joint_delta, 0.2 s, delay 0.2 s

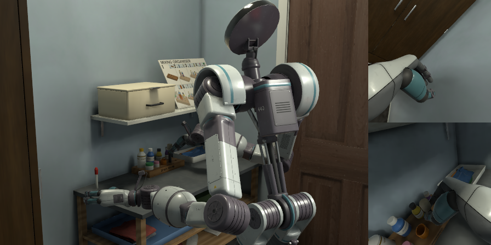R joints 47 21 -42 102 0 -62 106, 795 14 106, 44 62 -65, 79 -61 -5, 5, tips 21 38 153, 24 71 155, 9 56 78. L joints -27 15 22 126 -62 -52 172, 332 614 98, 91 38 -18, 37 -93 -9, 22, tips 21 -37 154, 30 -80 155, 6 -79 155. Torso joints 511. Base. Camera -1296 1068 718, 86 -47 -19, -48 -88 0

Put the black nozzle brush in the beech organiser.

R495498500494495508501495t501510497i501491497m500500500 L500500500500500500500501t500500500i500500500m500501500 B500500500
